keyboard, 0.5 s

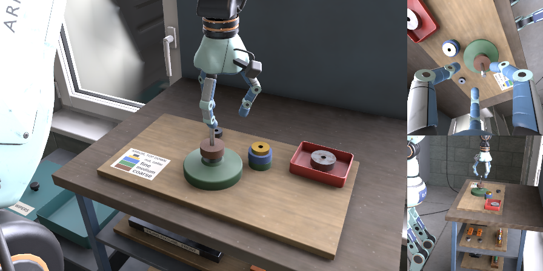R 25 337 590, 1 100 0, -100 1 -3, 63, tips 0 -40 147, 34 19 147, -34 20 147. Base. Camera 494, -2 55 83, 100 3 0

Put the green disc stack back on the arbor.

> d71 f56 w14
